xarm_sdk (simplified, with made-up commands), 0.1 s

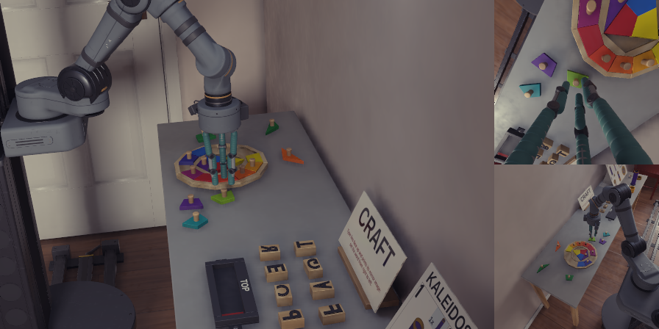R 495 -257 63, 0 0 -100, 17 98 0, 30. Base. Camera 357 -1818 872, 11 89 -44, 99 -15 -4
arm.set_servo_cartesian([495.4, -257.0, 63.2, 179.7, -0.1, 170.0])
arm.set_gripper_position(197)
base.move(0.0, 0.0, 0.0)

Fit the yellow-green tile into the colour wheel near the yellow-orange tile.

arm.set_servo_cartesian([495.4, -257.0, 59.2, 180.0, -0.2, 169.9])
base.move(0.0, -0.2, 0.0)
